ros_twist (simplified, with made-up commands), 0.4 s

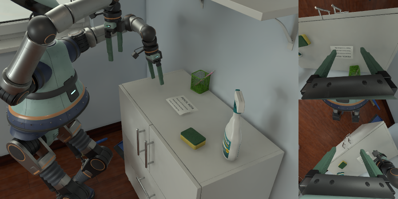R 344 50 342, 0 0 -100, 0 100 0, 80. L 462 233 143, 19 0 -98, -71 69 -14, 80. Camera 834 -921 846, -28 78 -56, 94 33 -1

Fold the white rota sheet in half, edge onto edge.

finished: true
